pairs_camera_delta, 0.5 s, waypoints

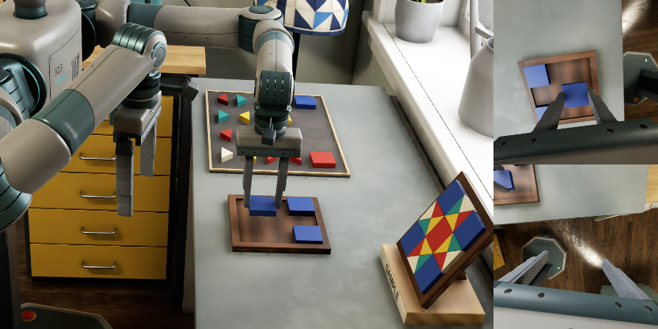R -192 41 1429, -8 87 48, -16 47 -87, 128. L 33 77 1738, -8 87 49, -99 -4 -10, 55. Camera 967, 8 -87 -48

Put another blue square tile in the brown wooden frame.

R: position x=+0 y=+0 z=+0 rotation rx=+0.0 ry=+0.0 rz=-0.1 | L: position x=-16 y=+37 z=-40 rotation rx=-0.4 ry=+0.0 rz=-0.3 grip=-5
